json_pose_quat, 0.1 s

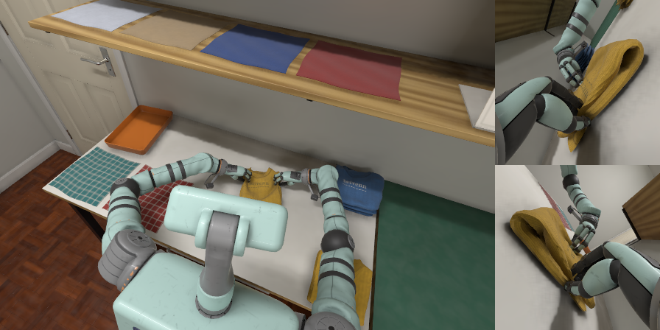R 654 8 818, 9 50 -86, -25 85 47, 6, tips 12 28 105, 18 47 106, 3 46 106. L 615 135 818, 34 -37 -86, -25 85 -47, 6, tips 12 -28 105, 18 -48 106, 3 -45 106. Base. Camera -17 -84 1641, 64 22 -74, 38 -92 5
{"right": {"position": [0.654, 0.008, 0.818], "rotation": [0.074, -0.109, 0.958, 0.254], "gripper": 0.006, "thumb": [0.012, 0.028, 0.105], "index": [0.018, 0.047, 0.106], "middle": [0.003, 0.046, 0.106]}, "left": {"position": [0.615, 0.135, 0.818], "rotation": [0.141, -0.167, 0.951, -0.220], "gripper": 0.006, "thumb": [0.012, -0.028, 0.105], "index": [0.018, -0.048, 0.106], "middle": [0.003, -0.045, 0.106]}, "base": [0.000, 0.000, 0.000]}

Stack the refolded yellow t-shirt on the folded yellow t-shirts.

{"right": {"position": [0.653, 0.010, 0.818], "gripper": 0.000, "thumb": [0.013, 0.034, 0.105], "index": [0.018, 0.040, 0.105], "middle": [0.003, 0.040, 0.106]}, "left": {"position": [0.616, 0.133, 0.818], "rotation": [0.141, -0.167, 0.951, -0.221], "gripper": 0.000, "thumb": [0.013, -0.034, 0.105], "index": [0.018, -0.041, 0.105], "middle": [0.003, -0.038, 0.105]}}
